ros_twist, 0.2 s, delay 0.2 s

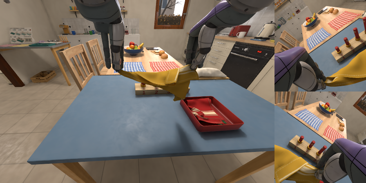R 494 -177 243, 0 0 -100, 100 0 0, 0, tips 16 42 123, 21 56 125, 4 55 125, -13 51 122. L 486 32 251, 2 -1 -100, -100 -1 -2, 0, tips 13 -37 125, 20 -49 125, 4 -46 124, -13 -47 122. Base. Camera 235 -4 337, 82 -4 -57, -5 -100 0

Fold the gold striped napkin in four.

right_twist: {linear: {x: 0.022, y: -0.003, z: 0.029}, angular: {x: -0.09, y: 0.01, z: 0.00}}
right_gripper: {position: 0.000}
right_thumb: {thumb_x: 0.000, thumb_y: 0.000, thumb_z: 0.000}
right_index: {index_x: 0.000, index_y: 0.000, index_z: 0.000}
right_middle: {middle_x: 0.000, middle_y: 0.000, middle_z: 0.000}
right_ring: {ring_x: 0.000, ring_y: 0.000, ring_z: 0.000}
left_twist: {linear: {x: 0.002, y: -0.005, z: -0.046}, angular: {x: -0.13, y: 0.00, z: 0.00}}
left_gripper: {position: 0.000}
left_thumb: {thumb_x: 0.000, thumb_y: 0.000, thumb_z: 0.000}
left_index: {index_x: 0.000, index_y: 0.000, index_z: 0.000}
left_middle: {middle_x: 0.000, middle_y: 0.000, middle_z: 0.000}
left_ring: {ring_x: 0.000, ring_y: 0.000, ring_z: 0.000}
cmd_vel: {linear: {x: 0.000, y: 0.000}, angular: {z: 0.00}}
